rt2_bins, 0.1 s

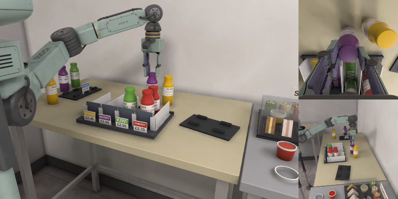R 787 -165 1001, 0 0 -100, 4 -100 0, 34. Base. Camera -127 -595 1241, 85 41 -34, 44 -90 1

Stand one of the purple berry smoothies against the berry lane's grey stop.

0 120 130 142 128 128 128 194 128 128 128
